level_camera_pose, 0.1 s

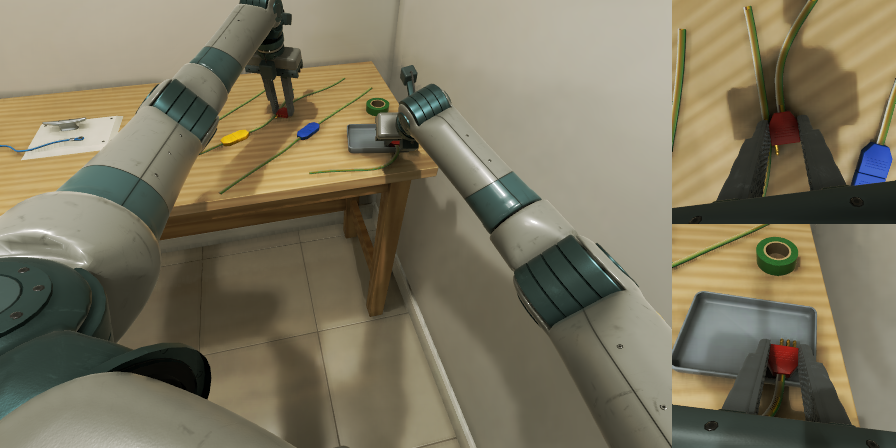R 142 501 701, -1 71 71, 100 0 2, 31. L -140 507 843, 4 98 17, 97 0 -24, 31. Camera 524, 0 76 65, 100 0 0
R536625425499571571600500502031 L465627461504598517597500476031

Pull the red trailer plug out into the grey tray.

R536625426499571571600500502046 L465627461504598517597500476044
